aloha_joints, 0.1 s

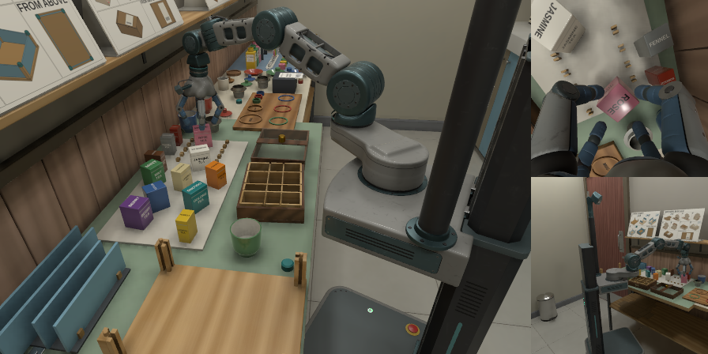R joints 32 -30 55 54 -6 66 47, 739 -90 104, 8 4 -100, 72 -70 3, 71, tips 0 -45 157, 45 0 158, 0 45 158, -45 0 158. Torso joints 592. Base. Camera -85 760 600, 47 -70 -54, -84 -54 -2
[0.559, -0.522, 0.965, 0.939, -0.097, 1.158, 0.821, 0.44, 0.000, -0.045, 0.157, 0.045, 0.000, 0.158, 0.000, 0.045, 0.158, -0.045, 0.000, 0.158, 0.592, 0.000, 0.000, 0.000]

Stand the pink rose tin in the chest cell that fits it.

[0.566, -0.533, 0.960, 0.952, -0.090, 1.146, 0.817, 0.44, 0.000, -0.044, 0.157, 0.045, 0.000, 0.158, 0.000, 0.045, 0.158, -0.045, 0.000, 0.158, 0.592, 0.000, 0.000, 0.000]
